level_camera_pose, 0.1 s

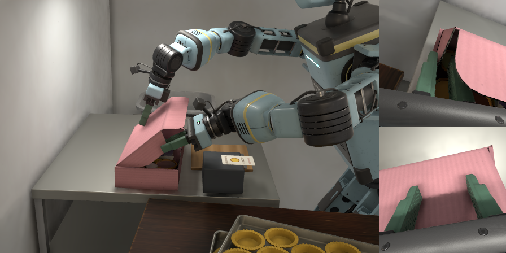R -131 456 1295, -35 94 1, 3 0 100, 59. L -50 452 1065, -90 44 -1, -5 -8 100, 15. Base. Camera 580, 1 35 94, 100 -3 0
R467614574465594501503500600059 L487613516410544499495492600015 B500500500

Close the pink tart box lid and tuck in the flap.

R467614574466594501503500600059 L488613516410544500495492600015
